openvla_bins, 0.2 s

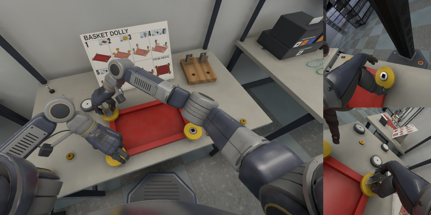R -250 12 621, -3 53 85, -95 25 -19, 26, tips 16 25 124, 24 66 125, 6 66 125, -10 43 56, -22 42 51. L -182 171 506, 0 55 83, -90 -37 24, 89, tips 15 5 124, 24 -99 126, 7 -99 126, -10 -40 66, -21 -39 59. Base. Head 0 57. Camera 598, 0 -54 -84

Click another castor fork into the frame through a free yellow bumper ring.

127 127 127 128 128 128 30 126 115 138 129 135 131 128 135 132 128 129 128 128 128 128 128 128 128 128 128 128 236 128 128 128 128 128 128 128 128 128 128 128 128 128 128 128 128 128 128 128 128
